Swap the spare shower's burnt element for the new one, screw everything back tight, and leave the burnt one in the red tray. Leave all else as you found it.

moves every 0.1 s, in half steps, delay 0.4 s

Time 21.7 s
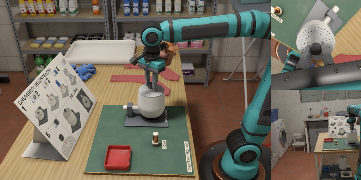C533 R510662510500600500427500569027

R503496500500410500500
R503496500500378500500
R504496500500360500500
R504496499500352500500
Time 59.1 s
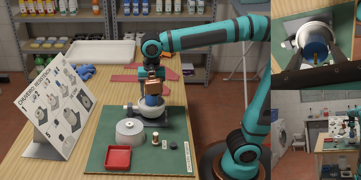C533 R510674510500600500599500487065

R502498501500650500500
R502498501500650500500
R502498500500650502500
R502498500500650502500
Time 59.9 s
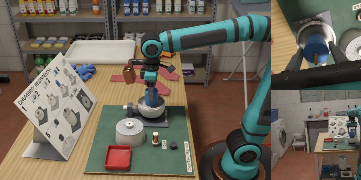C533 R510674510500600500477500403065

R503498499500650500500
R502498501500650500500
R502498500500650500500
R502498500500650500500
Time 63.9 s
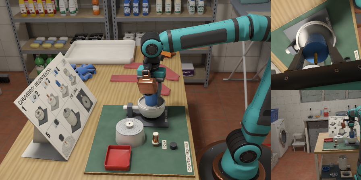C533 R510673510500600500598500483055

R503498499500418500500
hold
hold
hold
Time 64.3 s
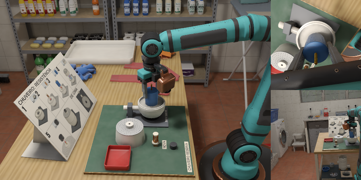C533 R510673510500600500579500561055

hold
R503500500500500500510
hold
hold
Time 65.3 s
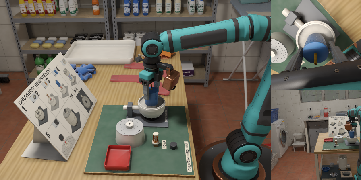C533 R511674510500600500561500579065

R500498500500634500500
R502498501500646500500
R503498499500650500500
R502498500500650502500
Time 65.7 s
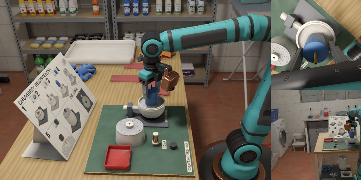C533 R511673510500600500574500568065

R502498500500650502500
R502498500500650502500
R502498499500650500500
R502498499500650500500
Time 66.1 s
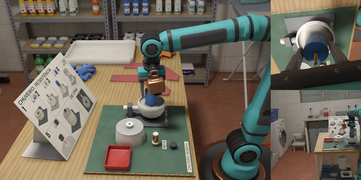C533 R510673510501600500600499497065

R503498500500650500500
R502498501499650502500
R502498501499650502500
R502498500500650502500
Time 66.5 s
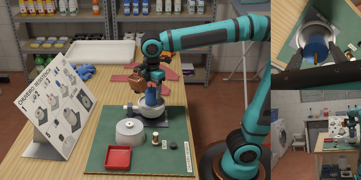C533 R510673510500600500565500424065

R502498500500650500500
R502498499500650500500
R502498499500650500500
R503498500500650500500
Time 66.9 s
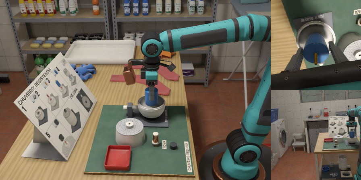C533 R510673510500600500487500401065

R503498499500650500500
R502498501501650498500
R502498500500650498500
R502498500500650498500
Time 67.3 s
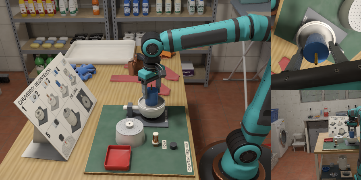C533 R510673510500600500418499443065

R502498500500650500500
R502496499500642500500
R502498499500602500500
R500498500500558500500
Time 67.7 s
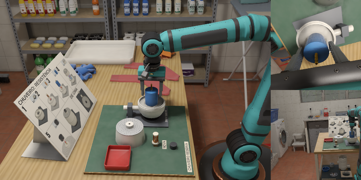C533 R511673510500600500403500523065

hold
R502498501500506500460
R503498499500500500460
R503498499500500500460
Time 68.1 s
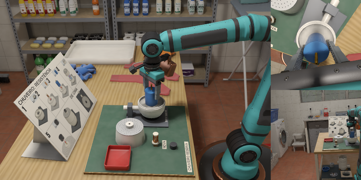C533 R511673510500600500447500585065

R503498499500500500490
R503496499500496500490
R503496499500482500490
R503494499500462500500
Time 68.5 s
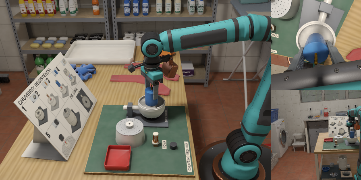C533 R510673510500600500456500590055

R503492499500426500500
R503492499500394500500
R503492500500368500500
R503494500500358500500
R503494501500354500500
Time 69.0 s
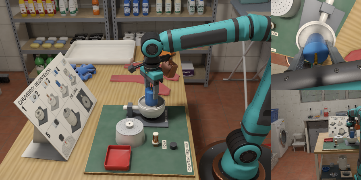C533 R510673510500600500449500586055

R504494498500354500500
R504494499500354500500
R502494500500354500500
R502494498500354500500
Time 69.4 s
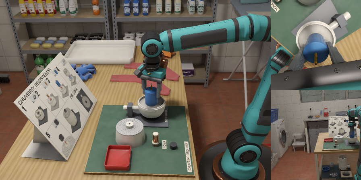C533 R510673510500600500408500538055

R503494499500354500500
R503494500500354500500
R503494500500354500500
R502494499500354500500
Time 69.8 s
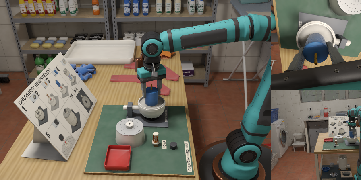C533 R510673510500600500409500459055

R502494499500354500500
R502496500500354500500
R502496500500354500500
R502496499500354500500
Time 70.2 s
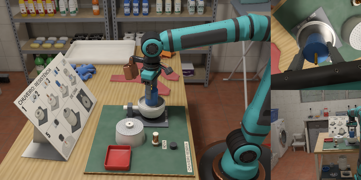C533 R510673510500600500467500406055

R503496499500354500500
R503496500500354500500
R502496499500354500500
R502496499500354500500
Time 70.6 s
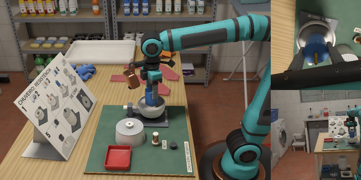C533 R510673510500600500546500411055

R502496499500354500500
R502496500500354500500
R502496498500354500500
R503498499500354500500
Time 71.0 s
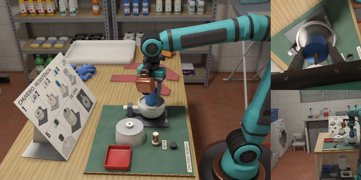C533 R510673510500600500596500473055

R503496499500360500500
R503494500500384500500
R502492499500414500500
R504492498500450500500
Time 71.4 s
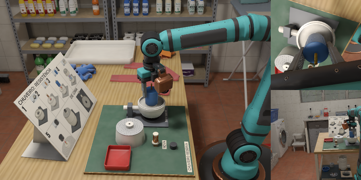C533 R510673510500600500586500551055

hold
R502498499500492500500
hold
hold
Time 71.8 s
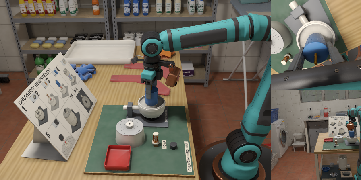C533 R510672510500600500534500594055

hold
R502486501
R502470501
R502442500
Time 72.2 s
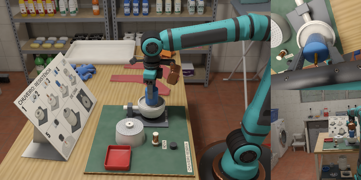C533 R510672510500600500524500597055

R504418499500506500500
R506394492500536500500
R510384483500574500500
R519400465500606500500
R527428450500620500500
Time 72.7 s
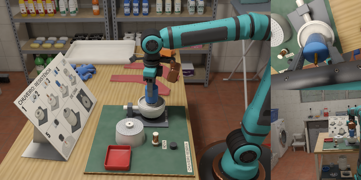C533 R510669510500600500524500597055

R538458432498624501500
R545478415499622501500
R549492406499620502500
R547502409497620501500
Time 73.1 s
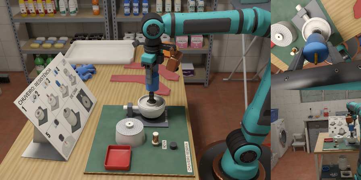C533 R511652508500600500553500585055

R543510417497624501500
R538534431498628500500
R530568446498630500500
R523598459498632500500
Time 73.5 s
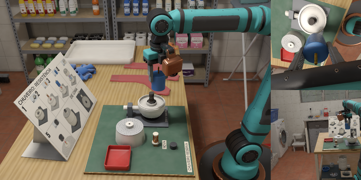C533 R518647496500600501595500533055

R517620472498638501500
R512630481498642501500
R508638488499644501500
R506636492500636500500
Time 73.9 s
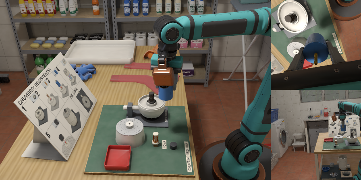C533 R524651484500600501593500464055

R504624495500604500500
R504606499500564500500
R504578500500530502500
R504552500
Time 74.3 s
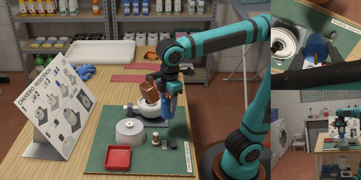C533 R525671480500600500541500409055

R502526500
R502510500
hold
hold
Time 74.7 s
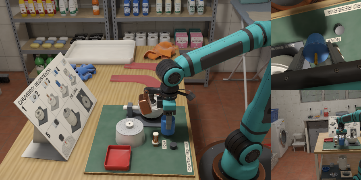C533 R526690479500600500496500400055

R502498500500500500519
hold
hold
hold
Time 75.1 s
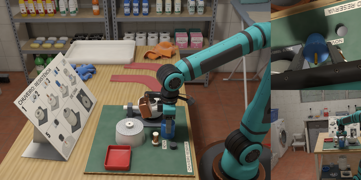C533 R526693479500600500494500400055

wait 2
R502468502
R502434502
R502400502500500496500
R500386506499500490466
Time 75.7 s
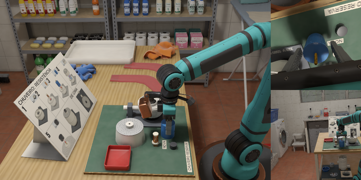C533 R526693479500600500494500400074

R493390524499500478500
R483406547498500468500
R469428576500500460500
R456446597499500456500
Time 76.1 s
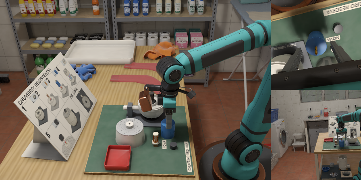C533 R526683480501600500494500400074

R448462612499500456500
R447474617498500456500
R453484607498500456500
R461490590498500458500
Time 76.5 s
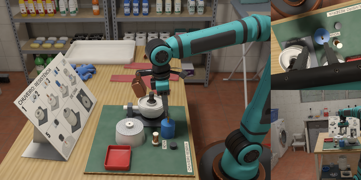C533 R523669487517599499494500400040

R476496561499500468500
R488498534
hold
hold
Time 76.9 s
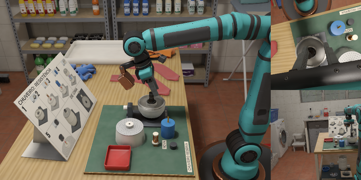C533 R515665504540592497494499400040

hold
hold
R500522500
R500544500
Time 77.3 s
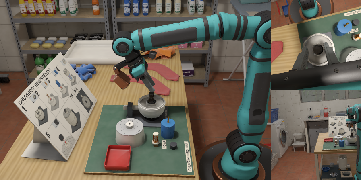C533 R512664510550587496494499400040

R500562500
R500562500
R502546500
hold
hold
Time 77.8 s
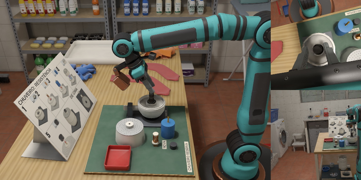C533 R512667510550587497494500400040

R502500500500500500460
hold
hold
hold
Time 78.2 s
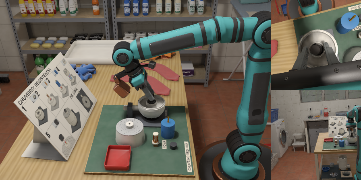C533 R512676510550587497494500400040

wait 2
R502488500
R500474500500500502500
R500456498501500506500
R495446491502500514500
R484444468501500524500
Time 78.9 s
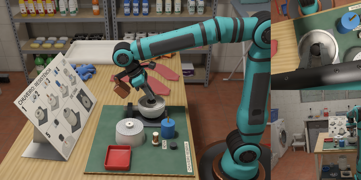C533 R512676510550587497494500400020

R469452439502500534500
R455468411503498542500
R446482389503500544500
R441492377503500546500
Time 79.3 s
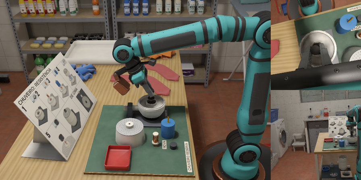C533 R511671510548588497494500400020

R438498373500500546500
R437504373500500548500
R436508373500500548500
R437516372501500548500
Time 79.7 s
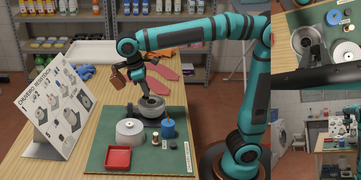C533 R505665498529596499495501400020

R438522374501500548500
R439532377501500548500
R442542381500498548500
R446560392500498548500
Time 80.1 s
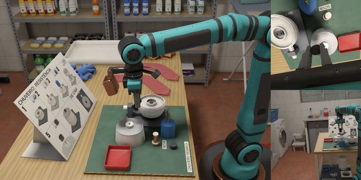C533 R495665478505600501494501400020

R451574406500498546500
R462582431501498544500
R475578456501498540500
R490554478500498528500
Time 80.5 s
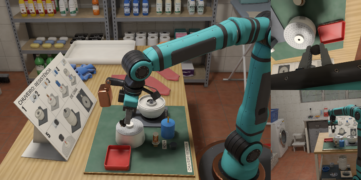C533 R485670458479598502494501400020

R498528492
R500510500498500506500
hold
hold
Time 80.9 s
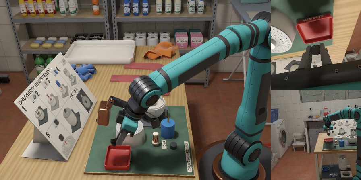C533 R477682446457590503495501400020

hold
R502518504
R502540504
R500552504
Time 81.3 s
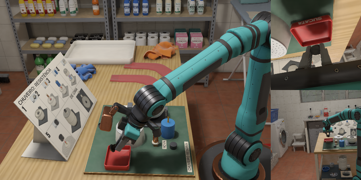C533 R477686444451587502495500400020

R500550502500502502500
R502538502
R502528502
R504518502500500500500
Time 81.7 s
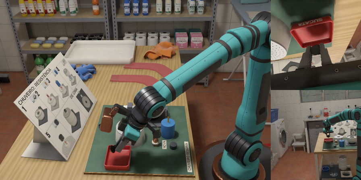C533 R477689445450587502495500400020

R502508502
hold
hold
R502500502500500498515
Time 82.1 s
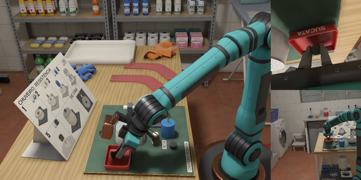C533 R477696445450586503494500400020

hold
hold
hold
hold
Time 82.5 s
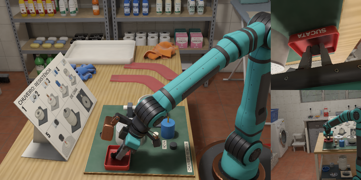C533 R477697445450586502495500400020

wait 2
R502462502500500498500
R506428502500500492500
R514392506500500484500
R526384512498500474504
R546406524498500468500
